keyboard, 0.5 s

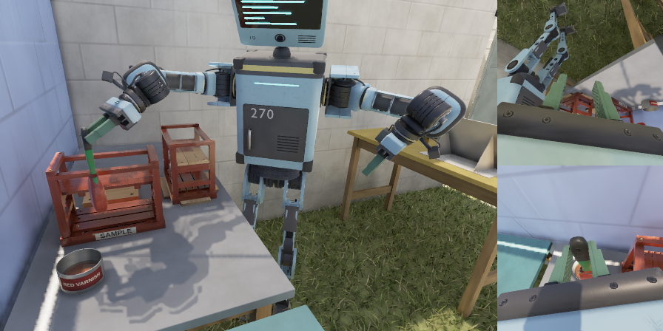R -384 213 686, -61 52 -60, -70 0 71, 26. L 354 299 753, -36 88 32, -65 1 -76, 42. Base. Camera 1402, 1 37 93, 100 -4 0

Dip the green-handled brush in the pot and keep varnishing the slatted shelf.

R> a28 f63 s57 i1 e18 x26
